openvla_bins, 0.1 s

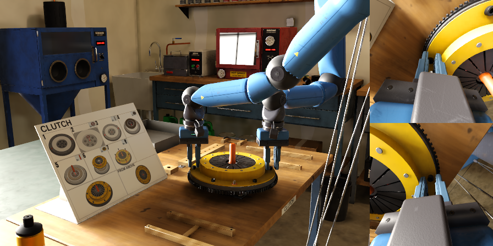R 287 140 1313, 2 97 23, 100 -2 0, 20. L 31 135 1344, 1 97 23, 100 -1 1, 15. Base. Camera 1343, -1 -97 -23

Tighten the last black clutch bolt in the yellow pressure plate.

129 128 128 128 84 117 69 127 128 127 127 85 118 69 128 128 128
